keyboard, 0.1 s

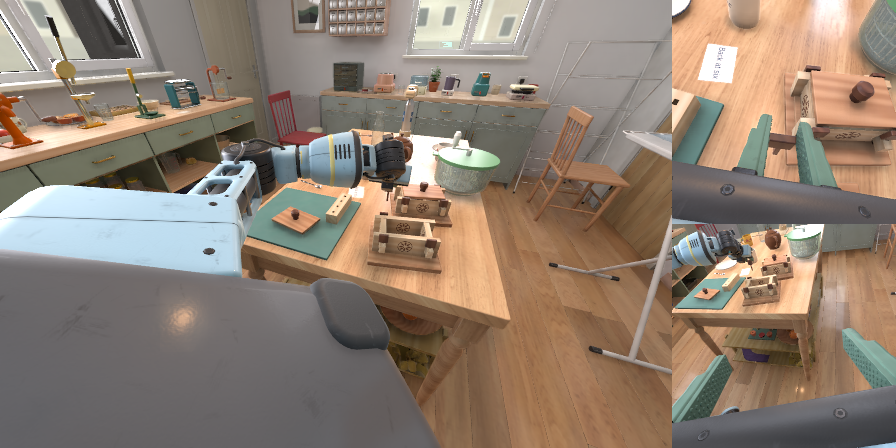R 288 135 -175, 6 40 92, 100 -3 -5, 110. L 171 340 672, 23 65 73, 95 0 -30, 25. Base. Head 69 37. Camera 490, 0 60 80, 100 0 0

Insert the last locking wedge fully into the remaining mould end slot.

L> d18 r1 s13 q1 x25
